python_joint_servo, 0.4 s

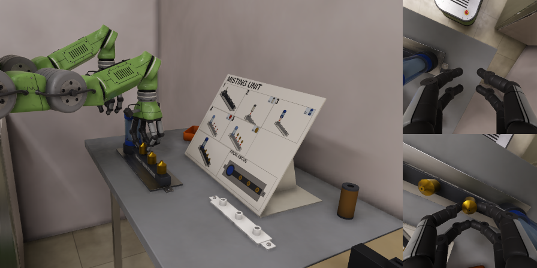R joints -30 17 55 31 47 -130 -40, 537 63 58, -1 -1 -100, -45 89 -1, 20, tips 18 -18 146, 18 18 146, -18 7 142, -18 -5 142. L joints 15 -21 93 43 114 155 31, 472 302 130, 0 0 -100, -36 93 0, 25, tips 19 20 146, 18 -21 147, -18 -20 147, -18 20 146. Torso joints 721. Base. Camera 203 -899 418, 46 84 -30, 88 -47 4
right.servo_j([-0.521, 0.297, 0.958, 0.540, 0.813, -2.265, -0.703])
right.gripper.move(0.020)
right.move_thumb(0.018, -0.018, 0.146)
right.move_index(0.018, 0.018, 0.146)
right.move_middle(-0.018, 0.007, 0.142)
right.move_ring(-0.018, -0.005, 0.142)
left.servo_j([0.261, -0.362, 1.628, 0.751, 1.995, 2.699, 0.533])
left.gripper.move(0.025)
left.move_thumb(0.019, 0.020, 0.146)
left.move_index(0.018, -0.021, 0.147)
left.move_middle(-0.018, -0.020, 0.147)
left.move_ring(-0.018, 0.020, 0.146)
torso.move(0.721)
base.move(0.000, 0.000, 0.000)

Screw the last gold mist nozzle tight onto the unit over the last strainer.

right.servo_j([-0.489, 0.228, 1.129, 0.385, 0.766, -2.172, 0.164])
right.gripper.move(0.005)
right.move_thumb(0.018, -0.001, 0.139)
right.move_index(0.018, -0.005, 0.137)
right.move_middle(-0.018, -0.003, 0.136)
right.move_ring(-0.018, 0.005, 0.138)
left.servo_j([0.262, -0.360, 1.627, 0.749, 1.996, 2.699, 0.532])
left.move_index(0.018, -0.020, 0.147)
left.move_ring(-0.018, 0.019, 0.147)
